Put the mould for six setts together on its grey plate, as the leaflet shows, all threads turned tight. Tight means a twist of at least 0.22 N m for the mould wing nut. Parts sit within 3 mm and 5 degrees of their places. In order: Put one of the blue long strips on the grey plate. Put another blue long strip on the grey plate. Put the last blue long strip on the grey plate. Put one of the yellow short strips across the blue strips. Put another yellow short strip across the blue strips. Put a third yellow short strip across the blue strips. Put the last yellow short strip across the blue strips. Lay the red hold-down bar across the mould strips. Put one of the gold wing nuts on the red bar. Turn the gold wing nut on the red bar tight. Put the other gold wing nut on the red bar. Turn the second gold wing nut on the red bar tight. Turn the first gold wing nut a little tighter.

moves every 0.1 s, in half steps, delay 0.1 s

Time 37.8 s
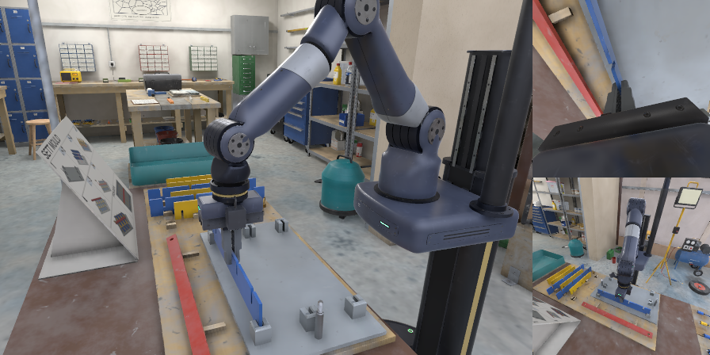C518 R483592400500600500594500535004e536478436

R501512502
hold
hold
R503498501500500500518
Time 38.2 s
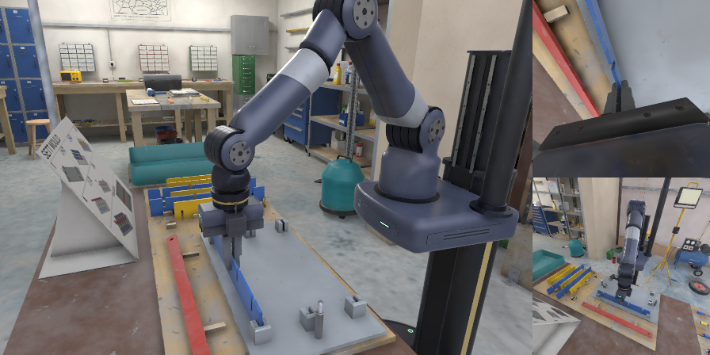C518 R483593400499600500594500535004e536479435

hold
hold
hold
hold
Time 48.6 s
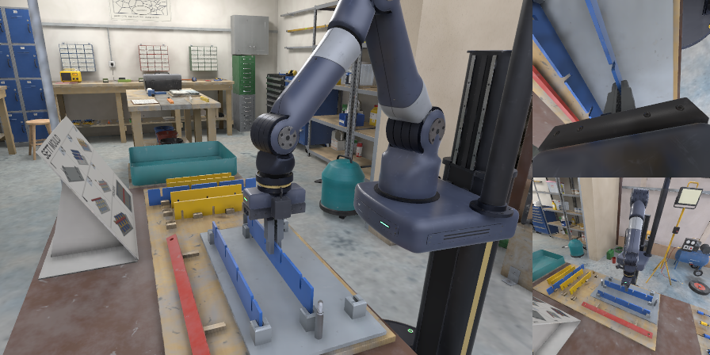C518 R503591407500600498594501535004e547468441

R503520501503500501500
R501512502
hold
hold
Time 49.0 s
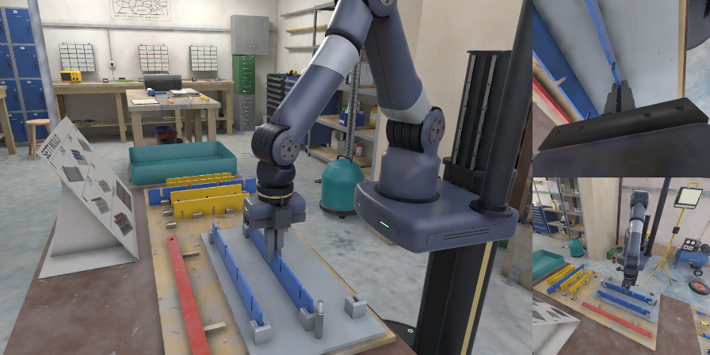C518 R503594407499600500594501535004e546469439

R501498502500500500518
hold
hold
hold
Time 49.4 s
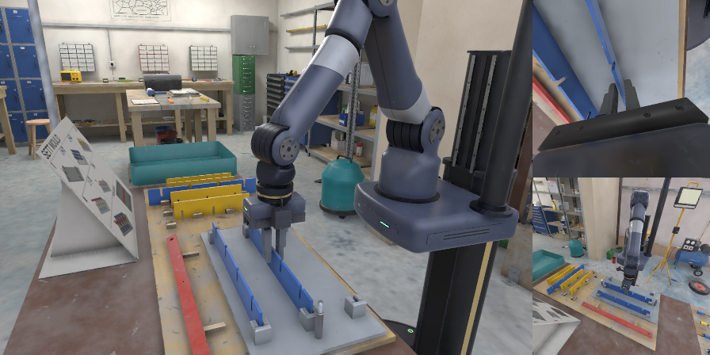C518 R503594407499600500594501535022e546469439

hold
hold
R503476501
R500452506500502500500
R490436523500510500500
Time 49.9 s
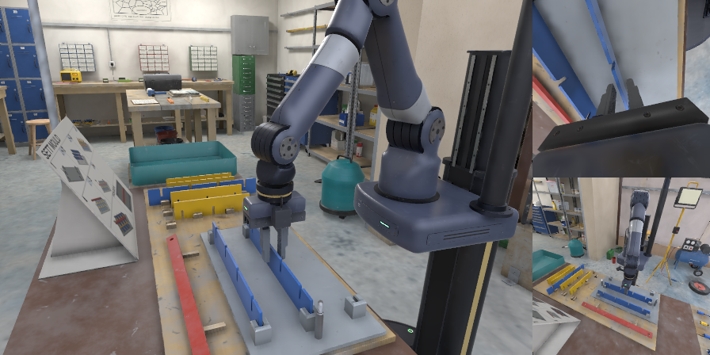C518 R503590407499600500594501535022e548467441

R477436545500520500500
R465456567500528500500
R460484581500536500500
R458498587500538500500
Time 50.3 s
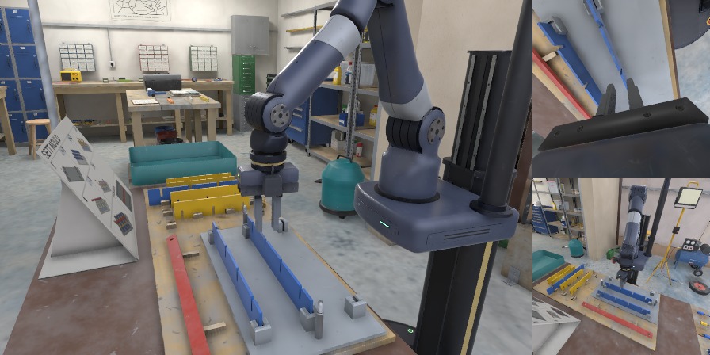C518 R499580416499600500598501522022e551463448

R456500587500538500500
R456500585500538500500
R457500585500538500500
R457500585501538502500
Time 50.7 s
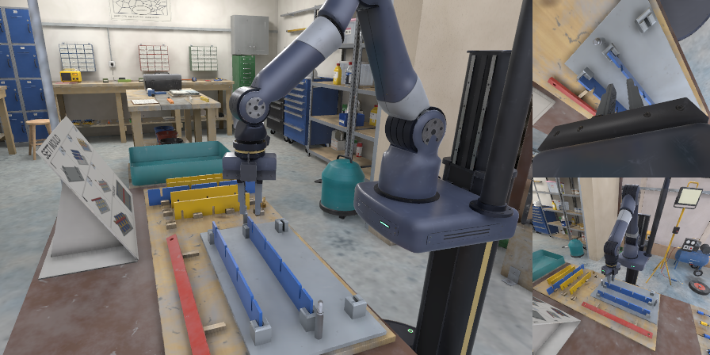C518 R489580435500600500600500493022e546463457

R456498585503538501500
R456498585502538499500
R456500587500538500500
R457500585501538502500
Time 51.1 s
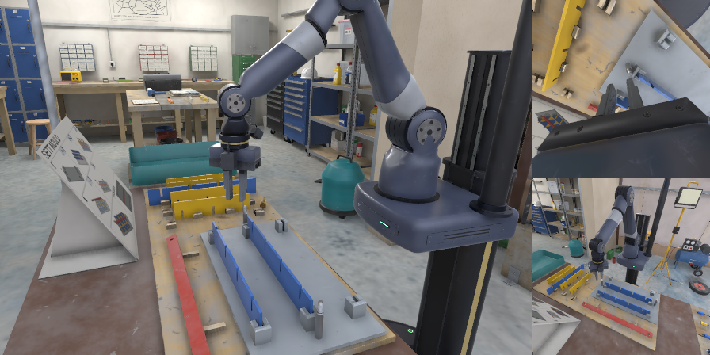C518 R479580456500600500592500461022e540465467

R457498583501538502500
R457498585500540500500
R457498585500538500500
R457500585500538500500
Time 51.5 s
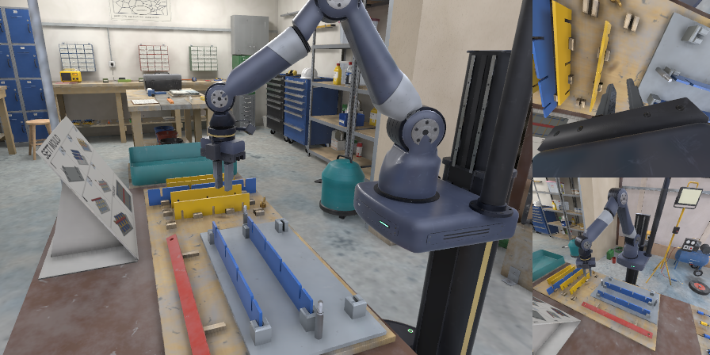C518 R470580472500600500579500439022e536468473

R456500585501538502500
R457500585503538501500
R456500587502538499500
R457506585500538500500
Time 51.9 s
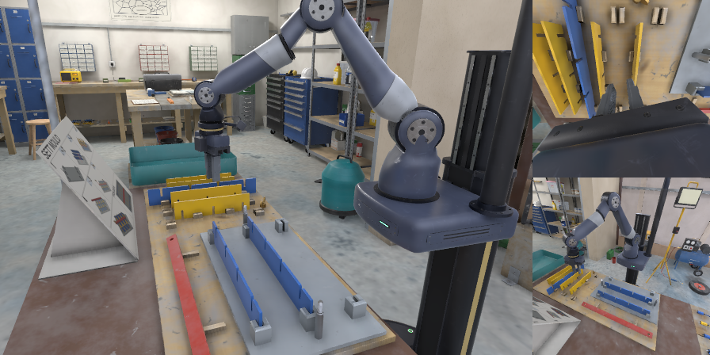C518 R460580493500600500556500417022e528475484

R461516577501536502500
R473530553501524502500
R485538529500512500500
R496526512500506500500
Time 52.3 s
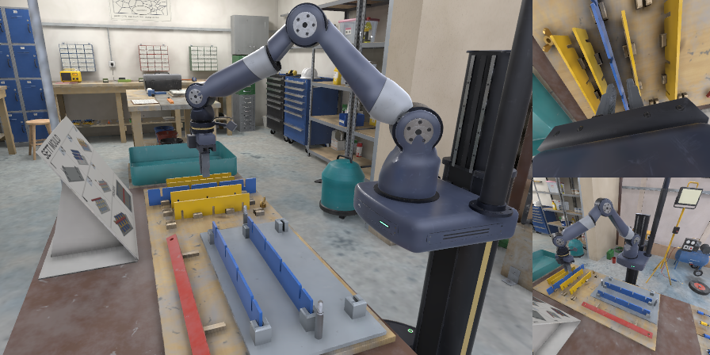C518 R452585507500600500536500407022e522483491

R500508504
hold
hold
hold
hold
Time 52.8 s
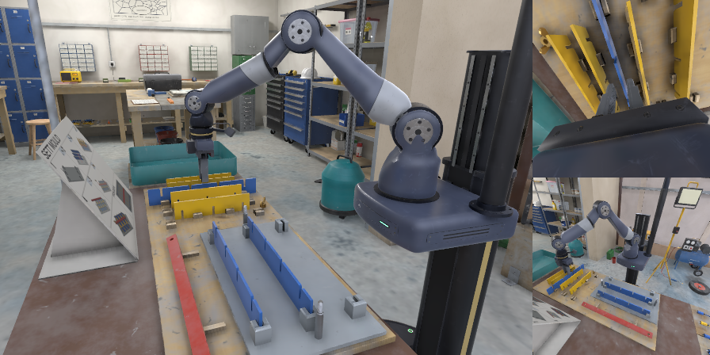C518 R452587508500600500534500406022e522484491

R503498497
hold
hold
hold
R502514499
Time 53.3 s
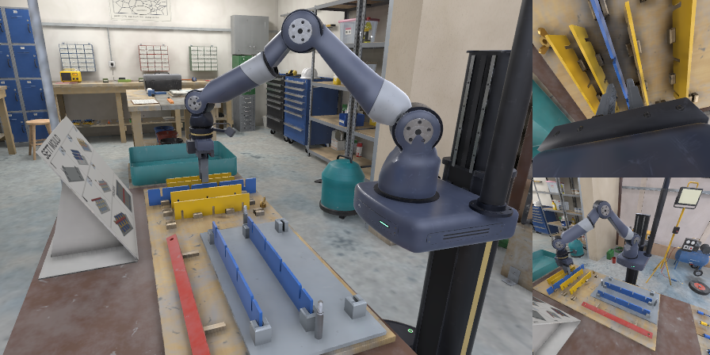C518 R452587508500600500534500406022e522484491

R502530499
R503538501
R503534501
R502522499
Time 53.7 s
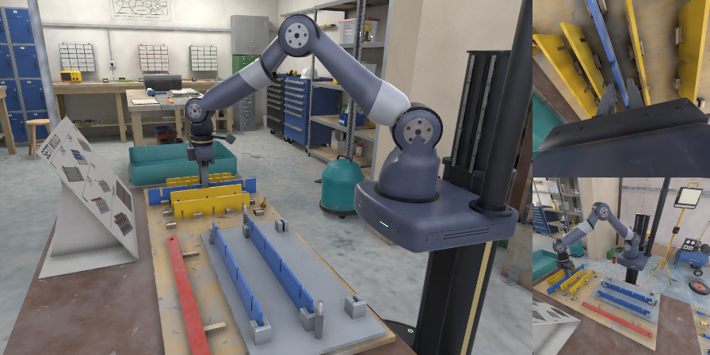C518 R452594508500600500534500406022e519487492

hold
hold
R503498501500500500478
hold
hold
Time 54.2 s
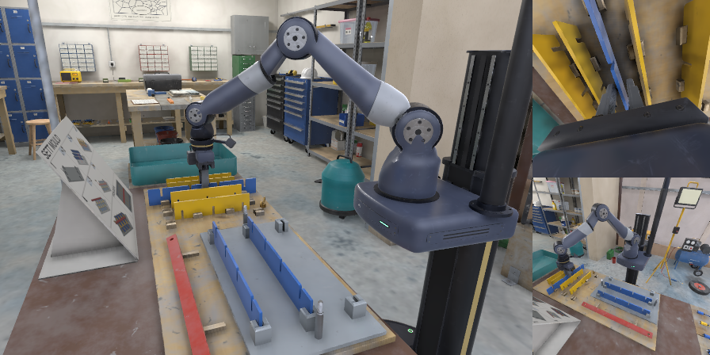C518 R452595508500600500534500406017e519488492

hold
hold
hold
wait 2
R502478499
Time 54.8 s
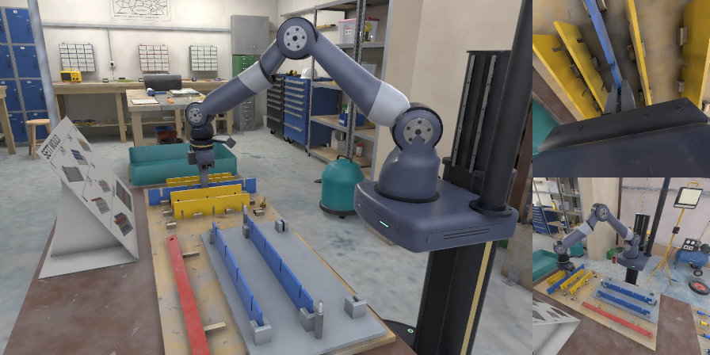C518 R452595508500600500534500406004e519488492

R502452499
R502420499
R507404495500498500500
R522414474500486500500
